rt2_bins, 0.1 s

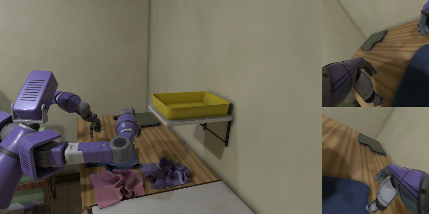R 640 -210 99, 1 0 -100, 94 34 1, 67, tips 14 6 124, 21 88 125, 4 88 125, -13 89 122. L 534 10 103, 0 0 -100, -94 -35 0, 67, tips 15 -6 124, 21 -88 125, 4 -88 125, -13 -88 122. Base. Camera -362 -1112 731, 78 55 -30, 58 -81 4

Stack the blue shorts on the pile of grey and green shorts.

0 128 128 128 128 128 128 77 128 128 128 128 128 128 128 128 128 128 128 128 128 128 128 128 128 128 76 128 128 128 128 128 128 128 128 128 128 128 128 126 121 133
